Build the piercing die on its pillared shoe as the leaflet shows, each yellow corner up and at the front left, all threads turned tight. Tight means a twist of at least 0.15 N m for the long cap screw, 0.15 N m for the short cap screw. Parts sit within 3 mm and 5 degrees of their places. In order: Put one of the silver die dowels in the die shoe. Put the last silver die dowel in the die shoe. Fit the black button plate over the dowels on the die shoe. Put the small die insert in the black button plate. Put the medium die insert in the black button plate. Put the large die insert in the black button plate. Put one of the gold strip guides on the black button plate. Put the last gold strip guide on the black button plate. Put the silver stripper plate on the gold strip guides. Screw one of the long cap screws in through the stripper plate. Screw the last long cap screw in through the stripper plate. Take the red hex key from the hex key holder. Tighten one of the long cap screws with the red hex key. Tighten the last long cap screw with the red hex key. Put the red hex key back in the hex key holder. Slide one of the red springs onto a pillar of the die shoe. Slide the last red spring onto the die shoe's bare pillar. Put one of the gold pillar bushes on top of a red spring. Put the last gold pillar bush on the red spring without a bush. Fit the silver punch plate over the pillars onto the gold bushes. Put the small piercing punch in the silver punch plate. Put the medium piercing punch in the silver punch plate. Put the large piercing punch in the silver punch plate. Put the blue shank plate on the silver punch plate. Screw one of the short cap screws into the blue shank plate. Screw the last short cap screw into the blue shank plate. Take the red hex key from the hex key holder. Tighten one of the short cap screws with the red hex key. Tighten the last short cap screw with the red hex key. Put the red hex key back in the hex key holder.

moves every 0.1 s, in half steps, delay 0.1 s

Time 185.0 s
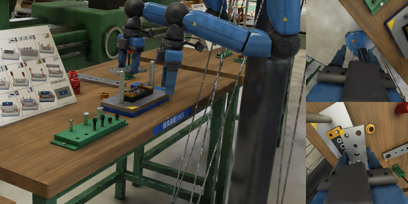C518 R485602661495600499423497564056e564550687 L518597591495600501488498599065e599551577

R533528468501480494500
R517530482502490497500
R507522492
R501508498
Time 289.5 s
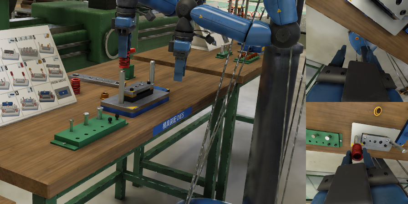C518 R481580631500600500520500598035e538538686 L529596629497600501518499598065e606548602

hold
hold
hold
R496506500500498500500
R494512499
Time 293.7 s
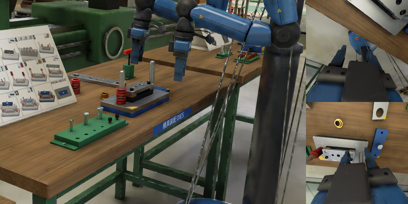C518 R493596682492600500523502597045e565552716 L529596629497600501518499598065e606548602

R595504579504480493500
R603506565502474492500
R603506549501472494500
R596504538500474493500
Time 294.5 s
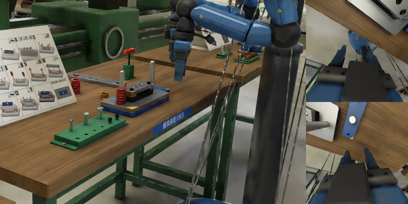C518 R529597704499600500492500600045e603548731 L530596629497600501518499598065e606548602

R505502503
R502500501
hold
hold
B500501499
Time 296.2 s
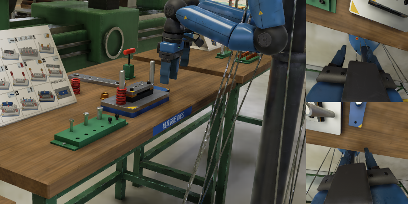C518 R539598688500600500517500599045e617547698 L519596616498600502543500590065e587548572

B503553439
B504555436
B504556434
B504557434
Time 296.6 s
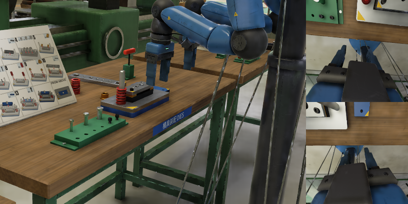C518 R542597675500600500536500593045e621547670 L509596608498600502559499581065e568548552

B503557434
B504557434
B504556434
B503555436
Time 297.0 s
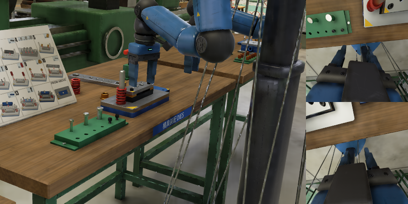C518 R542597662500600500552500586045e619547640 L498596602498600502573499569065e543548535

B503553438
B503551441
B503548444
B502545448
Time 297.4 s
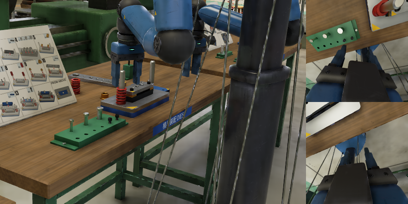C518 R540597647500600500569500573045e611547612 L484596598499600503586499552065e517548524

B502541452
B501537456
B501533461
B501529467
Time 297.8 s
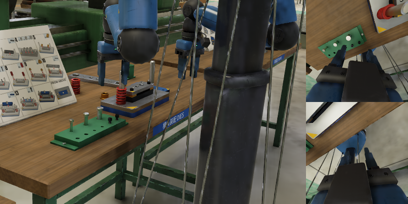C518 R537597637500600500578500562045e602547592 L474596597500600503592499539065e496548519

B501524473
B500519478
B500513484
B500508491
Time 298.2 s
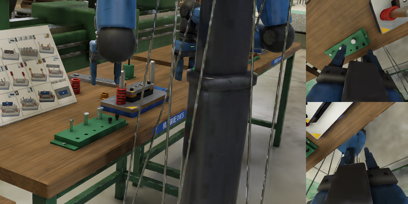C518 R534597632500600500583500556045e595547581 L469596597500600503595499531065e483548517

hold
hold
hold
hold
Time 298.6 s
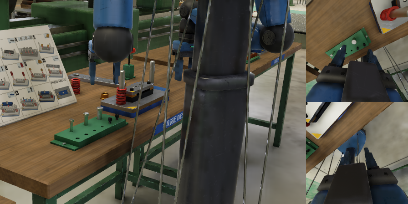C518 R534598632500600500584500555045e594547579 L468596597500600503595499531065e480548517

hold
L496500502500500500486
L493500517
L486502536500498500500
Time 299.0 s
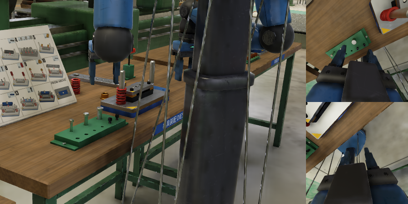C518 R534598631500600500584500555045e594547579 L468596598500600503595499531065e480548517

L474504564500496500500
L464504585500494500500
L456504602497494501500
L451506610497494501500
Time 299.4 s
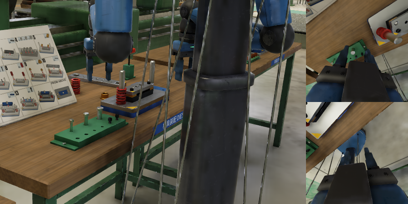C518 R535598632500600500584500555045e594547579 L461597613500600503594499534051e479552531

L450506612500494500500
L453506612500494500500
L453506612500494500500
L453506612502494501500
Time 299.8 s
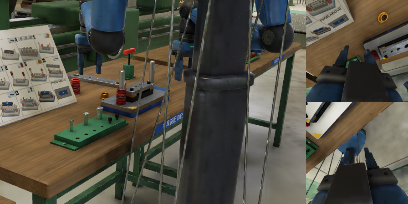C518 R534598632500600500584500555045e594547579 L450599638500600501593500538051e473552558

L454508610502494501500
L454510605499494502500
L458512598
L464518588502496501500
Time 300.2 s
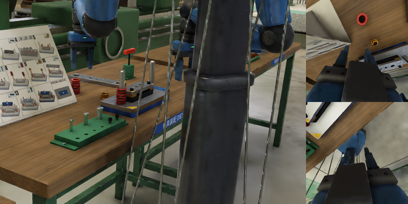C518 R534598632500600500584500555045e594547579 L440601661500600500591500542051e465545582

L470528571502496501500
L478534552500496500500
L485538533
L492538518
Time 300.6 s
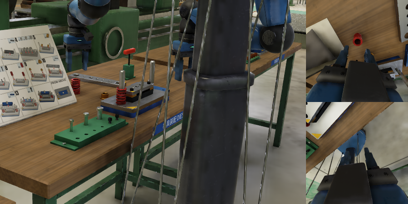C518 R534598632500600500584500555045e594547579 L434607676500600499590500544051e459534600

L499528506
L502516501
hold
hold
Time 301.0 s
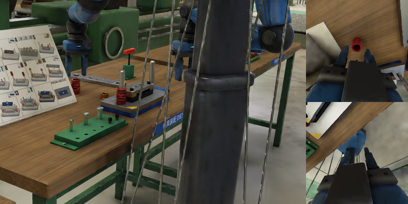C518 R534598632500600500584500555045e594547579 L433612677500600499590500544051e457530605

hold
L500518500
L497536501
L498536499
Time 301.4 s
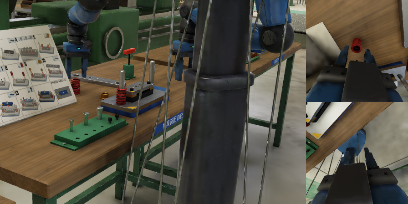C518 R534598632500600500584500555045e594547579 L433615677500600500590500544051e457529606

L500528500
L500516500
hold
hold
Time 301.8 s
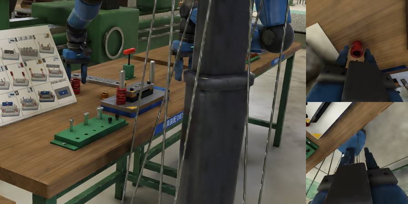C518 R534598632500600500584500555045e594547579 L433621677500600500590500544051e455524610

L500498500500500500460
L500500500500500500460
L500500500500500500460
L500500500500500500460
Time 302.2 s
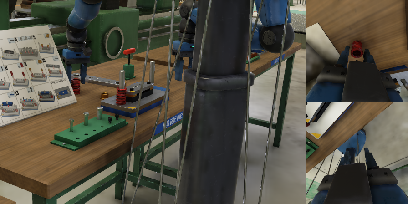C518 R534598632500600500584500555045e594547579 L433620677500600500590500544039e455524610

L500498500500500500490
L500498500502500501490
L500498500502500501490
hold
